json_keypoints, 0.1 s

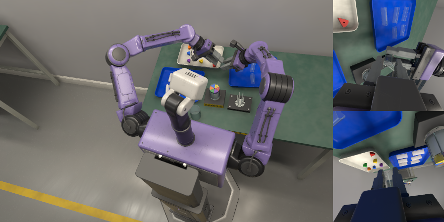R 524 -7 124, 0 70 -71, -100 0 0, 21. L 522 26 153, 0 -70 -71, 1 -71 70, 32. Base. Camera -252 -227 1257, 35 31 -88, 37 -91 -17
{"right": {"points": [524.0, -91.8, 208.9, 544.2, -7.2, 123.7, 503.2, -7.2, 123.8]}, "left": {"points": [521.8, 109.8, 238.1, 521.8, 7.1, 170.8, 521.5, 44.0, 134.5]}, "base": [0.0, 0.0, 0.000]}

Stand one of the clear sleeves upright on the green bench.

{"right": {"points": [523.9, -91.6, 209.0, 542.0, -7.1, 123.8, 505.3, -7.2, 123.8]}, "left": {"points": [521.6, 109.9, 238.3, 521.7, 13.3, 165.1, 521.5, 38.0, 140.6]}}
